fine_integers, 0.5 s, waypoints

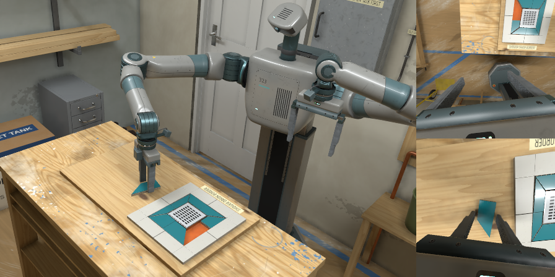R 634 -240 39, 0 0 -100, 44 90 0, 62. L 444 274 328, 0 0 -100, 0 -100 0, 128. Camera 1594 582 974, -74 -44 -50, -55 83 8
63352,-23966,3853,7084,30603,-2,6218,44398,27388,32809,-31411,-3,35,12800

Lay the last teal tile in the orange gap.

63270,-23992,4339,7085,30598,4,3941,44387,27398,32810,-31409,-4,18,12800
